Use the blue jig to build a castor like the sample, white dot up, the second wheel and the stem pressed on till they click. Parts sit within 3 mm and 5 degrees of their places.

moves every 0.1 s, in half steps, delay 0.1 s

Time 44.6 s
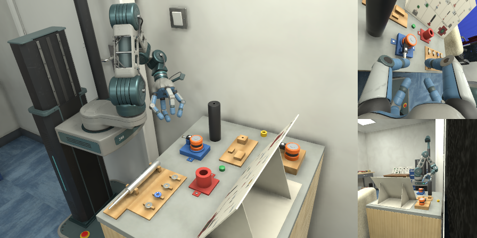C530 R475650515517564425407485466056t500462657i538500657m500537658r463500657e444554530

hold
hold
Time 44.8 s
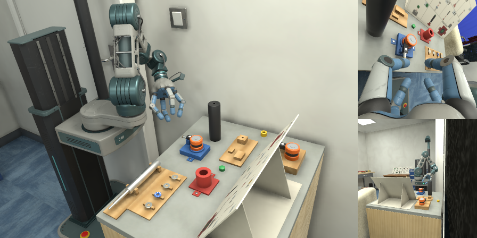C530 R475650515517564425407485466056t500462657i538500657m500537658r463500657e445554530

done
